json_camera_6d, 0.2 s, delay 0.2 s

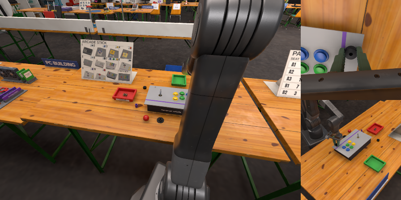R 240 31 705, 0 74 67, 4 67 -74, 23. Base. Camera 569, 0 -74 -67
{"arm": {"position": [0.240, 0.031, 0.705], "rotation": [0.999, -0.030, 0.027, 0.040, 0.668, -0.743], "gripper": 0.023}, "base": [0.000, 0.000, 0.000]}

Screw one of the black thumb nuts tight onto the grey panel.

{"arm": {"position": [0.239, 0.030, 0.704], "rotation": [0.686, 0.484, -0.543, -0.728, 0.458, -0.510], "gripper": 0.038}, "base": [0.000, 0.000, 0.000]}
